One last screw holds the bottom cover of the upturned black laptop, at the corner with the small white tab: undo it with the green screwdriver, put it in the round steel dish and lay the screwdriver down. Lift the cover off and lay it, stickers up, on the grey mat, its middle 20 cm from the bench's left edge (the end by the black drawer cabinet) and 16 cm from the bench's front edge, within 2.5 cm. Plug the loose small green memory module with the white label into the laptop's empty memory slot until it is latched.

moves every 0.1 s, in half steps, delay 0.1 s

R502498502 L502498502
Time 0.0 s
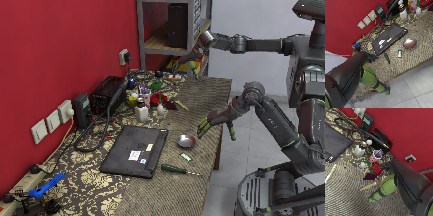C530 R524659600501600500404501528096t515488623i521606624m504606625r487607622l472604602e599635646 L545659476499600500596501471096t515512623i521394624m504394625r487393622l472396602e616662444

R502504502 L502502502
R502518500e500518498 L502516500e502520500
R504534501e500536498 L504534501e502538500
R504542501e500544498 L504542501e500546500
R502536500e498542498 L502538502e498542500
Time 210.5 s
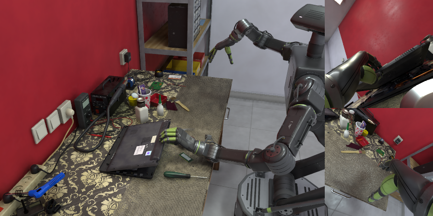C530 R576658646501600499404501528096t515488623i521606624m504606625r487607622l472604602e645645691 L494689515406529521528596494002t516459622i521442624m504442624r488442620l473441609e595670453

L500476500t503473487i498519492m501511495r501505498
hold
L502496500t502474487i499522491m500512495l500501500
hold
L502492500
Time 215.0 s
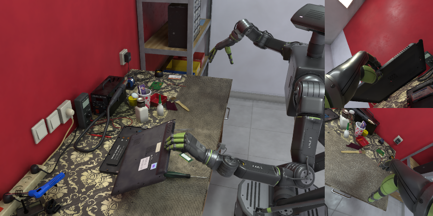C530 R576658645501600499404501528096t515488623i521606624m504606625r487607622l472604602e645645691 L501667469407528524526596488001t515459623i521442625m503444624r488446621l473444609e622698461

L510500419498502502500t499475487r500505498
L510500419496502501500
L508500418496502499500
L508500418498502500500e478474481
L510502419498502502500t499475488r501503498e474472483
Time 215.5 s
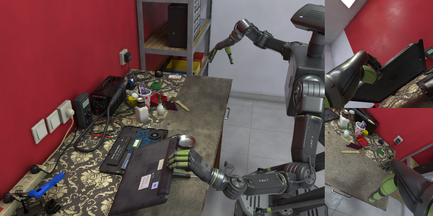C530 R576658645501600499404501528096t515488623i521606624m504606625r487607622l472604602e645645691 L503669444408529526525595484001t515460622i521442625m503444624r487446621l473444609e618692456

L509502416496502501500e471462478
L508502418496502499500e465454475
L510502423498502500500r501505498e461450475
L509512443498502500500
L506526469
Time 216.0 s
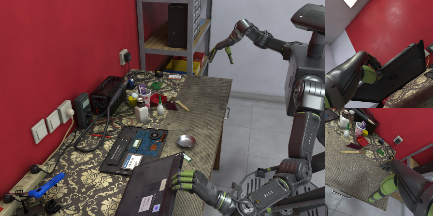C530 R576658645501600499404501528096t515488623i521606624m504606625r487607622l472604602e645645691 L505670424408529528524595482001t515460622i521442625m503444624r488446621l473444609e609680451

L503536488498500498500
L502540498499500496500
L504540501499498492500
L506536501498498488500
L508532499498498488500
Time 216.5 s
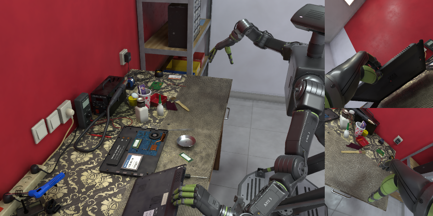C530 R576658645501600499404501528096t515488623i521606624m504606625r487607622l472604602e645645691 L506682421410534527529594481001t515460622i521442625m503444624r488446621l473444609e608679451

L510530497498498488500
L510532499498498484500
L508530499498500482500
L508528499498500482500t500472487i499519491m501509496r500504498
L510528499498498482500
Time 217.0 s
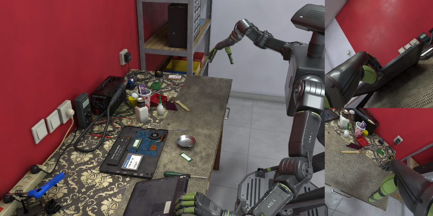C530 R576658645501600499404501528096t515488623i521606624m504606625r487607622l472604602e645645691 L508691420415546525542588479003t514463623i521444624m504445622r488447621l473444609e612680450

L508520499t501469485m501507497r500502499
L502508500499500494500
Lt501466483i499517492
hold
Lt500469486i498515494m500507498r500502499
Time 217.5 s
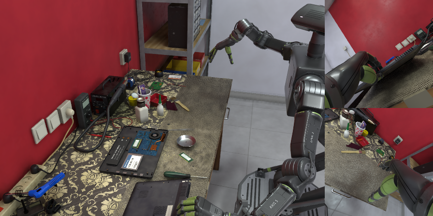C530 R576658645501600499404501528096t515488623i521606624m504606625r487607622l472604602e645645691 L509694419418551524547586479006t515465624i524445624m504445623r487447620l473444609e613680449

L499506504499502492500t499485495i497507497m500503499r500501500
L499514504498502486500t499500500i498500500m500499500r500499500
L498516502498500484500t499502500i499497500m500497500r500497500l500497500
L498516502500500484500
L498514502500500484500i500498500
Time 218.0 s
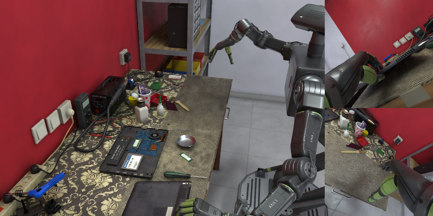C530 R576658645501600499404501528096t515488623i521606624m504606625r487607622l472604602e645645691 L509699420422558525554581479013t515471625i522443624m504443623r487445620l473442609e613679448

L500512502498500484500
L500510502496500485500t500497499
L498510502496500487500t500496499
L498510502496498487500t500494498
L498510502496498485500t500493498
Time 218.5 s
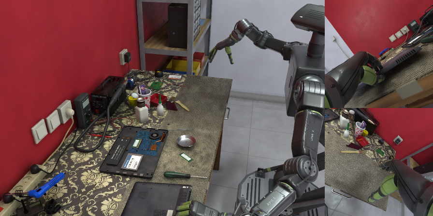C530 R576658645501600499404501528096t515488623i521606624m504606625r487607622l472604602e645645691 L508703420432569523566572478017t514473625i522441624m504441623r487443620l472441609e613677447

L500508502497500490500t500491498
L500500500499500496500t501491498i499496502m500497502r500499501l500499500
L502498500t501487497i499498501m500499501
Lt502483496i499503499m500502500r501502500
Lt501485496i499505498
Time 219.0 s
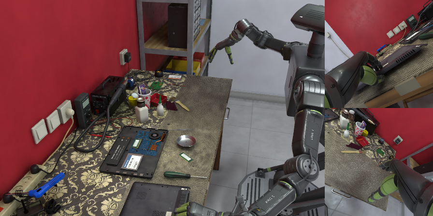C530 R576658645501600499404501528096t515488623i521606624m504606625r487607622l472604602e645645691 L508705420435573522569569477018t515471625i521439625m504437625r487440622l472440609e613676446

L500496502499500496500t500494498i500502499m500502499r500502499
L500496502499500494500t500501500i500499501m500500499r499500500
L500496502497500492500t500503500i500497501m500497500r500497500l500497500
L502496502497500490500t500505500i500495501m500495501r500495500l500495500
L502494502497500490500t500512499i500486500m500487501r500483500l500483500
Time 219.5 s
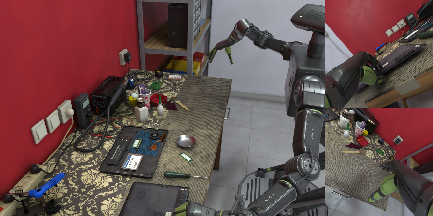C530 R576658645501600499404501528096t515488623i521606624m504606625r487607622l472604602e645645691 L508705420439577520573564475024t515475625i521436625m504435625r487438622l472437609e614674445

L502494500495500489500t500517499i500483500m500485501r500485500l500483500
L502496500496500487500t500516499i500488500r501489500l500485500
L504500501496500487500t500514499r501493499
L504500501496500487500e501490496
L504500501496500487500t500510500
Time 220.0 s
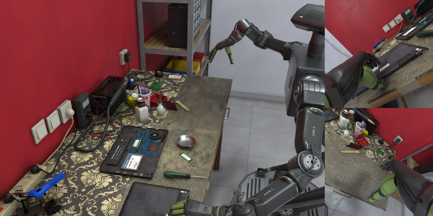C530 R576658645501600499404501528096t515488623i521606624m504606625r487607622l472604602e645645691 L509704420448584517579555473052t515487623i521420626m504420626r488420621l472418610e614669443

L504500501496500487500
L506500501496500487500
L506498499496500487500t500505501
L508498499498500488500
L506488501497500492500t500502501
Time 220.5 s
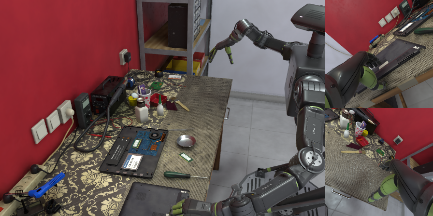C530 R576658645501600499404501528096t515488623i521606624m504606625r487607622l472604602e645645691 L511704419459590514585544471057t515492624i521420626m504420626r488419621l472418610e614664441

L504476501497500494500t500500501
L498460502t500495500
L487448506t500494500
L474442511
L466438514t500497500
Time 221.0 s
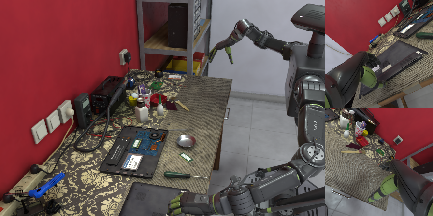C530 R576658645501600499404501528096t515488623i521606624m504606625r487607622l472604602e645645691 L508694420461591513586541471053t515488625i521420626m504420626r488419621l472418610e612657439

L462438513
L460438515
L472456511
L489478505
hold
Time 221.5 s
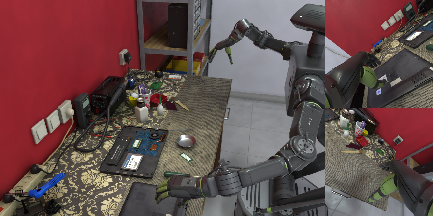C530 R576658645501600499404501528096t515488623i521606624m504606625r487607622l472604602e645645691 L500682423461591513587541471052t515487625i521420626m504420626r488419621l472418610e604654442

hold
hold
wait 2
L501496504
hold
hold
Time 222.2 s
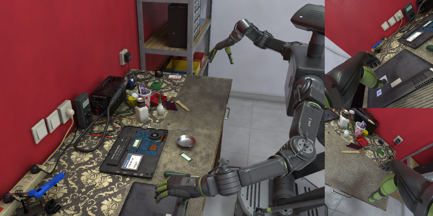C530 R576658645501600499404501528096t515488623i521606624m504606625r487607622l472604602e645645691 L500682423461591513586541471052t515487625i521420626m504420626r488419621l472418610e604654442

L505494509499496504500
L505494521501494508500
L507494527503494510500
L504494529503494510500
L504496529501494510500
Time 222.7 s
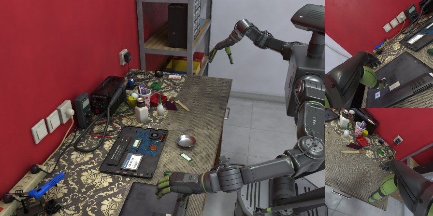C530 R576658645501600499404501528096t515488623i521606624m504606625r487607622l472604602e645645691 L500681429454588512584548476052t515487625i521420626m504420626r488419621l472418610e613651438

L504496529503494510500
L507496527503494508500e527528497
L507496541502488514500e536544499
L510494564503482525500e553544497
L514490566505482527500e549520494
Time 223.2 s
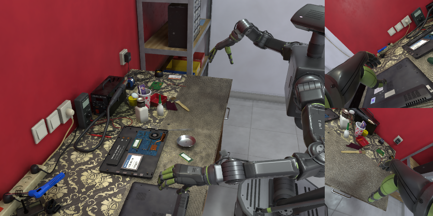C530 R576658645501600499404501528096t515488623i521606624m504606625r487607622l472604602e645645691 L502680440439579508578561487052t515487625i521420626m504420626r488419621l472418610e623658436

L510488548504490517500e531496494
L506494529503496506500e508496497
L509496511502498502500e509544511
L509496511500498502500e504600535
L501498526500498502500e487616551
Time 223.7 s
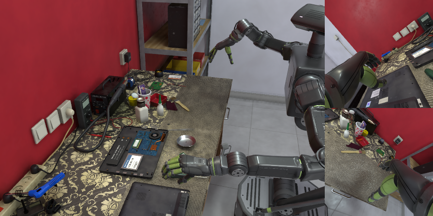C530 R576658645501600499404501528096t515488623i521606624m504606625r487607622l472604602e645645691 L503678446434575506575566492052t515487625i521420626m504420626r488419621l472418610e627668439

L498500532502498502500e485578540
L501498526502498502500e493540523
L504496519500498502500e497530520
L504496517499498504500e495536526
L507496527e491546535
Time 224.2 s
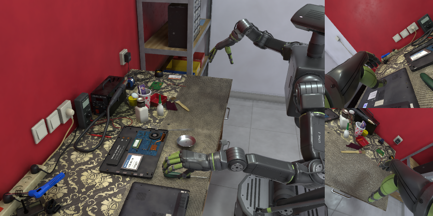C530 R576658645501600499404501528096t515488623i521606624m504606625r487607622l472604602e645645691 L504678452432573505573568493052t515487625i521420626m504420626r488419621l472418610e625683447

L511496554501500496500e476568561
L516496579499500492500e460582590
L517494591499498490500e455576601
L518496593499500490500e455560599
L519496591499500490500e457546597
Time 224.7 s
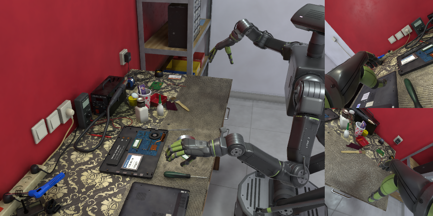C530 R576658646501600499404501528096t515488623i521606624m504606625r487607622l472604602e645645691 L508678474438578505578562494052t515487625i521420626m504420626r488419621l472418610e616702470

L518496581499500490500e463532586
L512496548e480514550
L504498515
hold
hold
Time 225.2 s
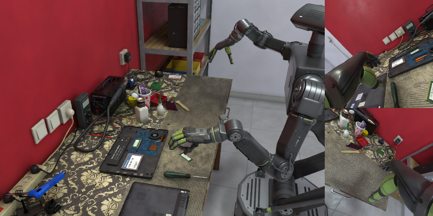C530 R576658646501600499404501528096t515488623i521606624m504606625r487607622l472604602e645645691 L510678483441581504580559494052t515487625i521420626m504420626r488419621l472418610e611706482

hold
hold
L502500498
hold
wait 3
L500498500498504502500
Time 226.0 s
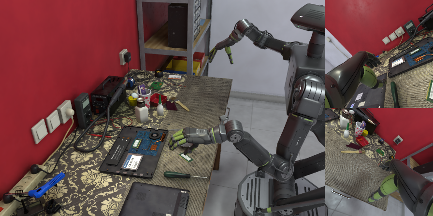C530 R576658646501600499404501528096t515488623i521606624m504606625r487607622l472604602e645645691 L510678482441581505580559493052t515487625i521420626m504420626r488419621l472418610e611706482

L498496502496508503500e511494473
L498494504493512507500e520486454
L499494504491518509500e525480443
L499496506491522511500e531472433
L500496512490524513500e534462424
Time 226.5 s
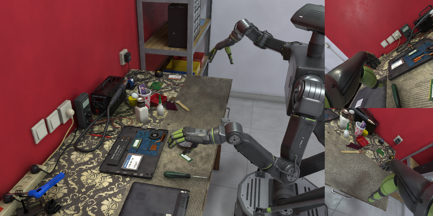C530 R576658646501600499404501528096t515488623i521606624m504606625r487607622l472604602e645645691 L509677483437578507575563481052t515487625i521420626m504420626r488419621l472418610e616702469

L502498514493524511500e537448418
L504502515497524510500e533436417
L504504515501524508500e528424419
L504506513503522504500e521414426
L501506508504516502500e512408435
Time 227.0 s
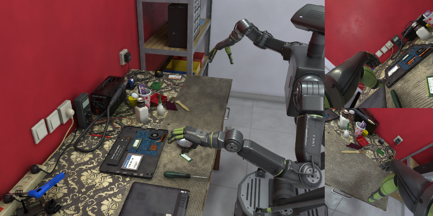C530 R576658645501600499404501528096t515488623i521606624m504606625r487607622l472604602e645645691 L509678488433572518563568462052t515487625i521420626m504420626r488419621l472418610e624683447

L498510504506510501500e503406444
L496512499508506499500e496406455
L493510495506502497500e488414468
L489512493504496497500e481418477
L487514490504494499500e479430487
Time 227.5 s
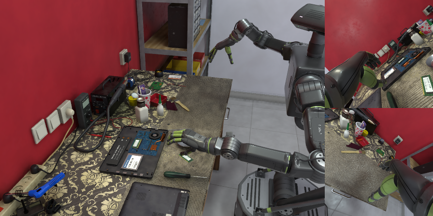C530 R576658645501600499404501528096t515488623i521606624m504606625r487607622l472604602e645645691 L508682487435572526562569463052t515487625i521420626m504420626r488419621l472418610e622659436

L487510490502494498500e477442493
L489508489500494498500e482454496
L493506493500496498500e488472498
Le494484499
L500498500500498500500
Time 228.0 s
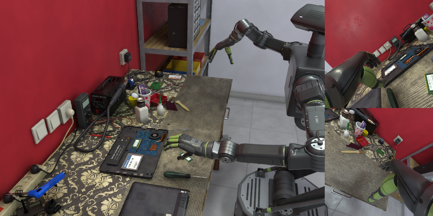C530 R576658645501600499404501528096t515488623i521606624m504606625r487607622l472604602e645645691 L505685485435572524564569466052t515487625i521420626m504420626r488419621l472418610e618649435

hold
hold
hold
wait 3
L502496502
hold
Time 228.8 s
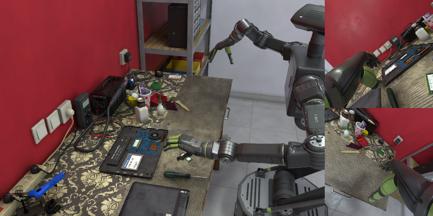C530 R576658645501600499404501528096t515488623i521606624m504606625r487607622l472604602e645645691 L505684485435572524564569467052t515487625i521420626m504420626r488419621l472418610e618647435

hold
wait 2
L500496502e504512501
Le502508500
L499494506502500502500
L499494508e496502501
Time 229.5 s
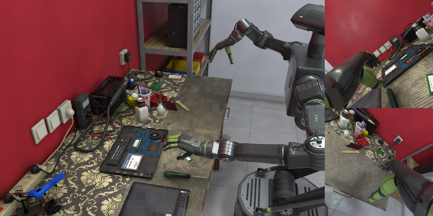C530 R576658645501600499404501528096t515488623i521606624m504606625r487607622l472604602e645645691 L505684486435572524564569467052t515487625i521420626m504420626r488419621l472418610e618648436

L497492510502500502500e496502501
L497494510e496502501
L495492509502498502500e492502503
L495490511502498502500e492502503
L494490513502498502500e492502503
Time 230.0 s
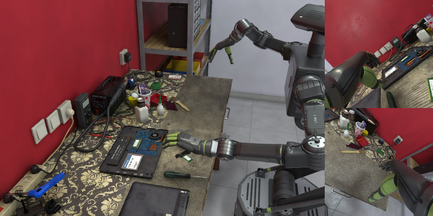C530 R576658645501600499404501528096t515488623i521606624m504606625r487607622l472604602e645645691 L503683488433570525563571469052t515487625i521420626m504420626r488419621l472418610e616649436

L494490513e494506503
L492490513500498502500
L493490511500498502500
L493492511500496502500
L493492511e489506505
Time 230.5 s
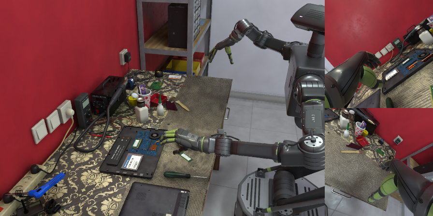C530 R576658645501600499404501528096t515488623i521606624m504606625r487607622l472604602e645645691 L501681491432569524563572470052t515487625i521420626m504420626r488419621l472418610e613648437

L493492511498496500500e489506505
L493496509496496498500
L493494509497496496500
L495498507495496495500
L497500508495498495500
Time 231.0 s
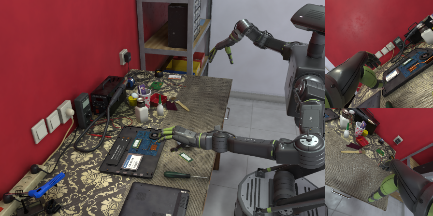C530 R576658645501600499404501528096t515488623i521606624m504606625r487607622l472604602e645645691 L498680493433571520565570471052t515487625i521420626m504420626r488419621l472418610e610648438

L499500506495498493500
L501500506493498493500
L503502506491498493500
L503504504491500491500e492488501
L505504505493500489500
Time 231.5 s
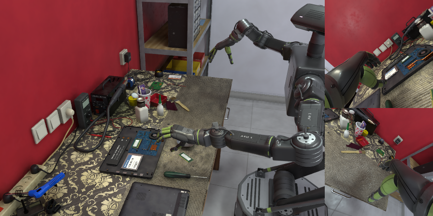C530 R576658645501600499404501528096t515488623i521606624m504606625r487607622l472604602e645645691 L498682495438578513571562467052t515487625i521420626m504420626r488419621l472418610e608646439

L506504503493500491500
L509508505493502491500e494488501
L509506505493502491500e494486499
L508502503493502491500e496490499
L510504503493504491500e496494499
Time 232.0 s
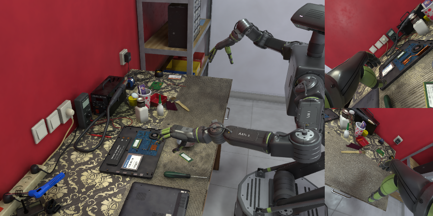C530 R576659645501600499404501528096t515488623i521606624m504606625r487607622l472604602e645645691 L500684495445583509575554463052t515487625i521420626m504420626r488419621l472418610e606643439

L512502503495504491500e498490498
L512504503495504491500e498492500
L510502503495504493500e498496500
L508502503497502496500e498496500
L508500503499502496500e500498500
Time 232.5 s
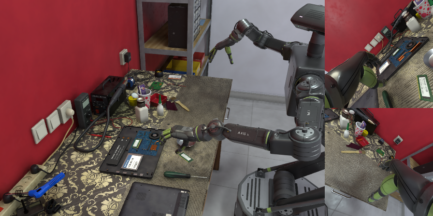C530 R576658645501600499404501528096t515488623i521606624m504606625r487607622l472604602e645645691 L503686496451587506578547457052t515487625i521420626m504420626r488419621l472418610e606642439

L506500503499502496500e500498498
L506500503498502498500e498498500
Le498496498
hold
hold
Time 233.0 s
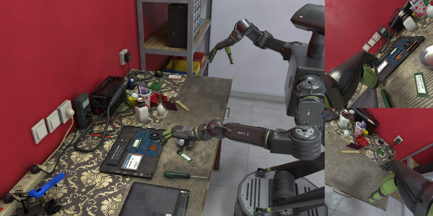C530 R576658645501600499404501528096t515488623i521606624m504606625r487607622l472604602e645645691 L504686496453588506578544456052t515487625i521420626m504420626r488419621l472418610e606641439

hold
Lt500501500i500498500m500500499
Lt499506501i498492501m500510495r500506499l501501500
Lt499515501i496483501m501527480r500526488l503517498
Lt500521499i495480499m502533462r501537468l506537483
Lt501518497i496484497m502522458r502530453l506540462
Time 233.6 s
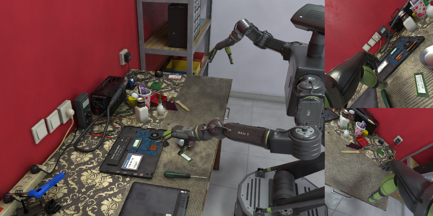C530 R576658645501600499404501528096t515488623i521606624m504606625r487607622l472604602e645645691 L504686496453588506578544456062t515502626i518402626m505448603r488447606l476439606e606641439

Lm501509472r501514464l502522457
Lm501501489
Lm500501496r501500496l501500490
Lm500500498r501499495l501500495
Lr500499496
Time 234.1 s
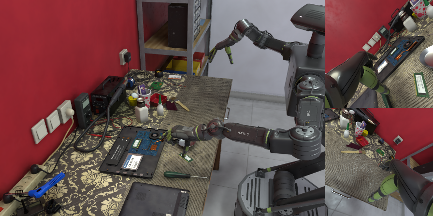C530 R576658645501600499404501528096t515488623i521606624m504606625r487607622l472604602e645645691 L504686496453588506578544456072t515512623i515394624m506457575r490460569l479461562e606641439

L504498502498506498500t500485501i500516501r500500497
L507502505495518493500t500483499i500518499
L509504505493528493500t500485496i500515495
L509504507493532493500t500488489i501513483
L511506507491534493500t500489485i500511485
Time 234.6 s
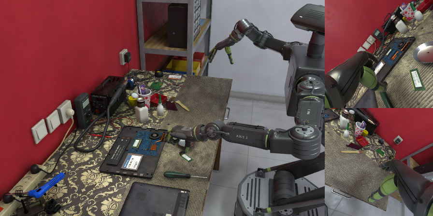C530 R576658645501600499404501528096t515488623i521606624m504606625r487607622l472604602e645645691 L505688497459591510571538441040t516492619i516418618m506456574r490460567l479461560e605641440

L513506510489538491500t501490488i500504492
L513504512489542491500t499493496i500504499m500500499r500500499l500500499
L514506514489548489500t500498498i501502499m501500500l501500500
L516508516488556486500t500496498i501505497m500500499l500500499
L518510518486562486500t501487495i502512495m500500497r500500497l500500498
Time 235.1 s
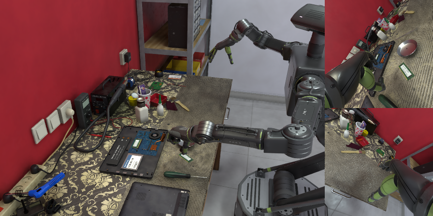C530 R576658645501600499404501528096t515488623i521606624m504606625r487607622l472604602e645645691 L509690501474596514542524413025t516481607i517426607m507456574r490460566l479461559e598642444

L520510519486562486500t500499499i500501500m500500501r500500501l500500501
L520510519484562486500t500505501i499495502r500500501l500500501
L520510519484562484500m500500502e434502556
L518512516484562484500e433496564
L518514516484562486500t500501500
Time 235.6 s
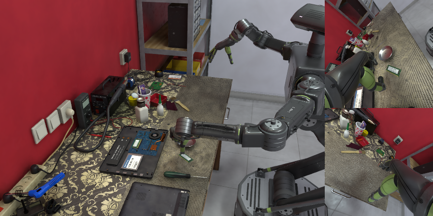C530 R576658645501600499404501528096t515488623i521606624m504606625r487607622l472604602e645645691 L515695506496600508482507402026t516482607i516425608m506456574r490460566l478461559e582643457

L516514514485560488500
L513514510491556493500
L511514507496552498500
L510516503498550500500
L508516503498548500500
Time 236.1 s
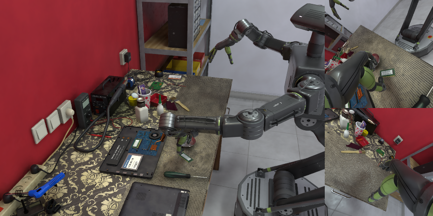C530 R576658645501600499404501528096t515488623i521606624m504606625r487607622l472604602e645645691 L518699507502600503436504423026t516482607i516425608m506456574r490460566l478461559e571645473

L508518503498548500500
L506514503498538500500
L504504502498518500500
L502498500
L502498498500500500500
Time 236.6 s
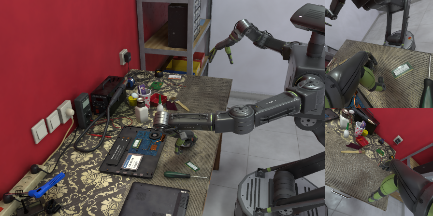C530 R576658646501600499404501528096t515488623i521606624m504606625r487607622l472604602e645645691 L519702508503600502421503439026t516482607i516425608m506456574r490460566l478461559e567646481

hold
hold
hold
L510504481
L519512462e516498466
L522514452
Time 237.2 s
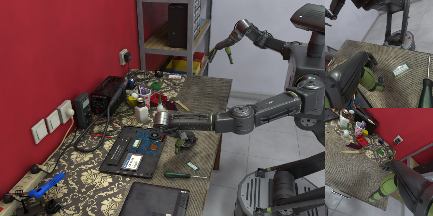C530 R576659646501600499404501528096t515488623i521606624m504606625r487607622l472604602e645645691 L520704504503600502421503439026t516482607i516425608m506456574r490460566l478461559e568646478

L520512454
L520516456500498500500
L517518464
L511518479
L505518493
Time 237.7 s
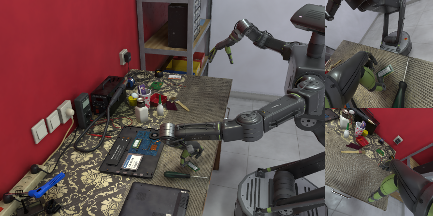C530 R576658645501600499404501528096t515488623i521606624m504606625r487607622l472604602e645645691 L524709494503600502421503438026t516482607i516425608m506456574r490460566l478461559e572648471

L502516500
L502512502
L502510500
L502510500
hold
